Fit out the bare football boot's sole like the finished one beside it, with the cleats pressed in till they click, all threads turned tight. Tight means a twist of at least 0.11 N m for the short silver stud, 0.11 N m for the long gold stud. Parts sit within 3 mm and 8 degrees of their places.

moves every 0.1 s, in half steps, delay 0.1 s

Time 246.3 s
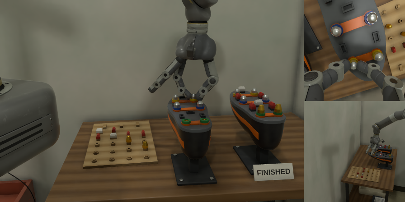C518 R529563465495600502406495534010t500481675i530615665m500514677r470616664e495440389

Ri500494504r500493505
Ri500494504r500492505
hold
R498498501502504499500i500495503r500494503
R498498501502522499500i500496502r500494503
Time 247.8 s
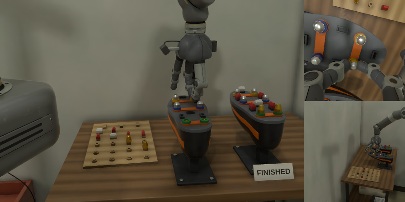C518 R530563465500600505492495600010t500481675i530597676m500514677r470594676e485436395

R498498501500552500500
R498498501500550500500
R498498501500548500500
R500498500500544500500
R500498500500540500500
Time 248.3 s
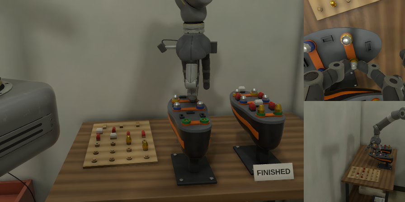C518 R530563465502600505533495594010t500481675i530597676m500514677r470594676e481435398

R498498501500540500500
R498498501500534500500
R500498500500520500500
hold
hold
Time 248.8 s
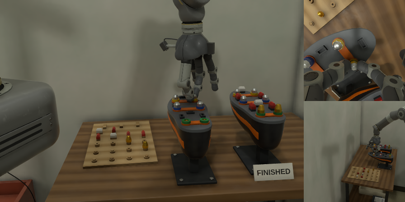C518 R529563465503600504557495582010t500481675i530597676m500515677r470594676e478435399

Rt500517493i500499500m500475488
Rt500505498i500499500m500492497
Rt500499500i500501500m500501500
Rt500498500i500501500m500502500
Rt500497500m500503500
Rt500497500
Ri500503498m500504500r500504498
Ri500506497m500503500r500507497
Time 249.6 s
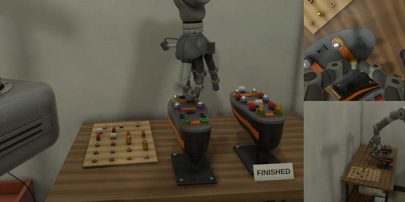C518 R530563465503600504557495582020t500476676i530597676m500519678r470595676e478435399

R500496500t500501500i500515491r500515492
R499480498t500501500i500516490r500521488
R496464500500496500500t500500501i500518487r500519488
R479462500500478500500t500499500i500513490r500514490
R463468503500458500500i500509493m500501500r500508493
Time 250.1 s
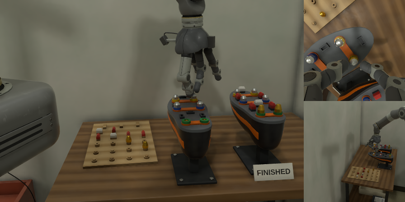C518 R528556465503600505551495586022t500476676i530619661m500521678r470619662e477432397

R442480503500434500500i500505496r500505496
R430492506500414500500
R427502505500406500500r500501499
R429514504500406500500
R435530503500406500500r500501499
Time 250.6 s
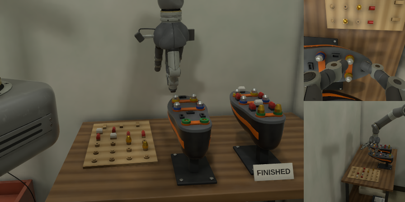C518 R509555466499600506475494597023t500475676i530625657m500522678r470622659e476427391

R440544504498408501500r500504496
R443552505498408501500
R445556504501406502500
R445556504501406502500
R445556504500406500500r500502498
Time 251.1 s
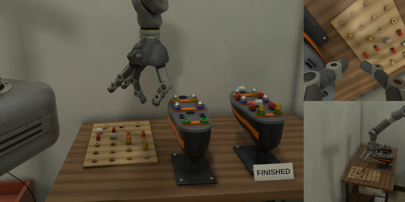C518 R492571468495600502405494532023t500475676i530624657m500522678r470622659e482433395

R443558505500406500500
R445556504501408502500r500503497
R452550505501418502500r500505496
R461544504500432500500
R476540502500458500500r500503497
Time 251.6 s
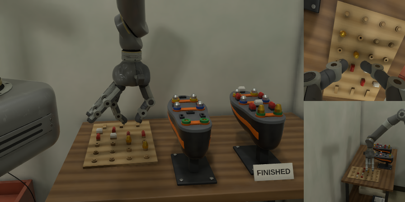C518 R480584469494600497408494461023t500475676i530624657m500522678r470624657e485444402

R491534501500484500500
R499518498
hold
hold
R500500500
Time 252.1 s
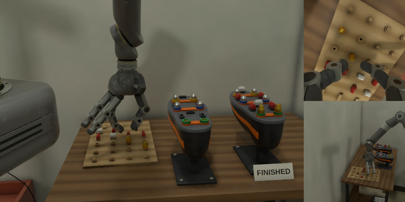C518 R478588469495600497411494454023t500475676i530624657m500522678r470625657e486446404

R501504502
R501514502501502502500
R501526502
R501536502
R500536500
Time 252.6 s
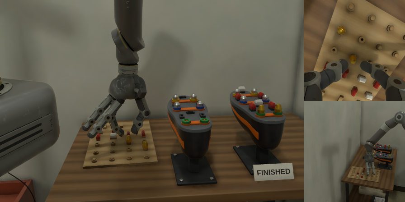C518 R479594469494600497411493455023t500475676i530624657m500522678r470625657e487450406

R500530500
R500518500
R500508500
R500502500
hold
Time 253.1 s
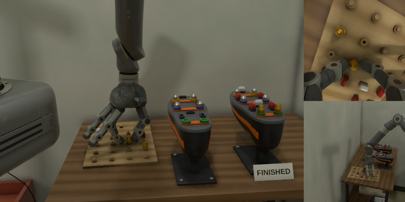C518 R478598469494600497411493455023t500475676i530624657m500522678r470625657e487453408

Rt500505500m500495500
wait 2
Rt500505500m500495500
Rt500499500m500495500
Rt500502499m500497499r500499501
Ri500497503m500496498r500494505
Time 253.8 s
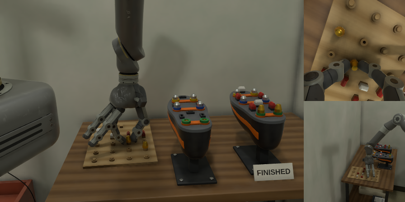C518 R478598469494600497411493455014t500479676i530624657m500517679r470625657e487453408

Rt500505499i500495504m500496498r500493506
Ri500494505r500492506
Ri500495504r500492506
Ri500494504r500493505
R500494500
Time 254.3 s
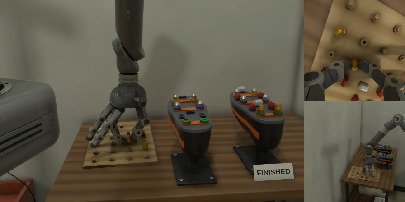C518 R478598469494600497411493455013t500480676i530617664m500517678r470614666e487453408

R500478500i500495503r500497502
R502458496i500496503
R513440483
R528428465500498500500
R545418446
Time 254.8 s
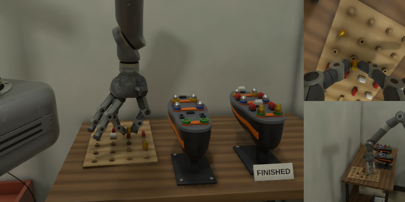C518 R482586465494600498411494454013t500480676i530611668m500517678r470611667e487444400

R553412432498496501500
R559408427498496501500
R561410426498496501500
R563414422498496501500
R568424417498496501500
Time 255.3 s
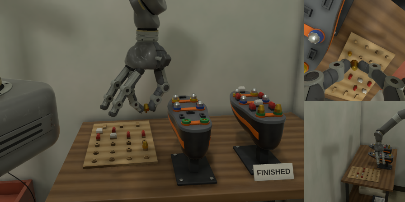C518 R500559443494600498413494451013t500480676i530610668m500517678r470611667e488425376

R574448409498496501500
R577472405498496501500
R575494410498496501500
R563510425
R537526456
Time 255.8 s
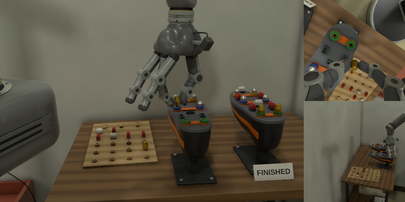C518 R517555422494600497415493448013t500481676i530610668m500517678r470611667e489419358

R513532483
R501522497
hold
hold
hold
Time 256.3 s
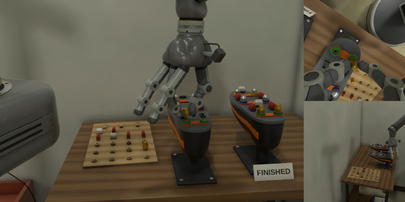C518 R519559420494600497415493448013t500481676i530610668m500517678r470611667e492421359

R501500502
R502506503499500498500
R502510503
R501512502
R500510500
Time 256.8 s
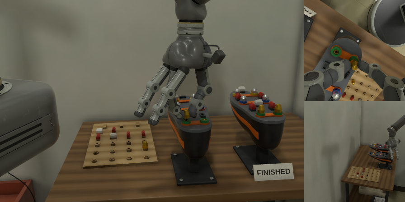C518 R519561420495600496415494448013t500481676i530610668m500517678r470611667e493422360

R500506500
hold
hold
R500500500500526500500
R499500498500558500500
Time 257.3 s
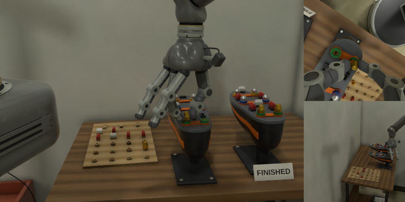C518 R519562420494600497411494455013t500480676i530610668m500517678r470611667e493422361

R499500498500582500500
R499500498500600500500
R499500498502606499500
R499500498502608499500
R500500500500608500500
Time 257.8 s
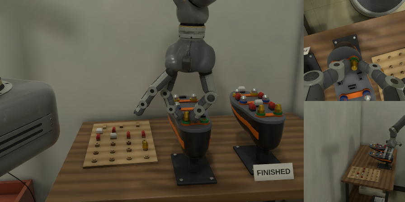C518 R519562420495600503411494544013t500480676i530610668m500517678r470611667e487418363

R500500500500608500500
R498500501500606500500
R498500501500606500500
R498502501500606500500
R500500500500604500500
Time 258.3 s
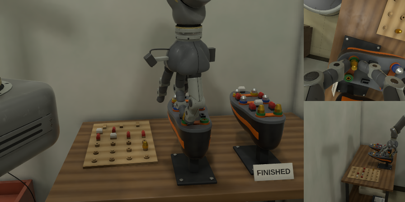C518 R519562420500600506502494600013t500480676i530610668m500517678r470611667e478416370

R500500500502602499500
R499500503502600499500
R501500502500602500500
R501502502500602500500
R501500502500604500500
